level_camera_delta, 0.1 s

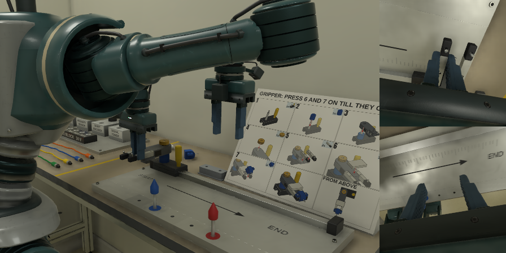R 89 207 813, -1 100 -1, 73 0 -68, 55. L -142 307 949, -1 100 0, -71 0 70, 11. Base. Camera 388, 0 23 97, 100 0 0

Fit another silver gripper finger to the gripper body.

R500500500 L500501500500500500489 B500500500
